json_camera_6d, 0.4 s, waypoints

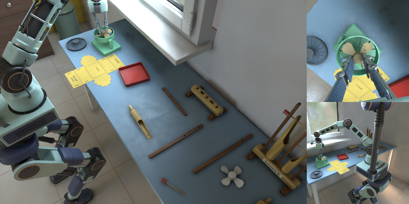R -291 -422 1349, 1 63 78, 99 -8 6, 25. Base. Camera 1632, 0 -63 -78
{"arm": {"position": [-0.291, -0.422, 1.349], "rotation": [-0.102, -0.775, 0.623, 0.995, -0.085, 0.057], "gripper": 0.025}, "base": [0.000, 0.000, 0.000]}

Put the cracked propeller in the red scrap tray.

{"arm": {"position": [-0.289, -0.433, 1.329], "rotation": [-0.102, -0.776, 0.623, 0.995, -0.086, 0.056], "gripper": 0.016}, "base": [0.000, 0.000, 0.000]}
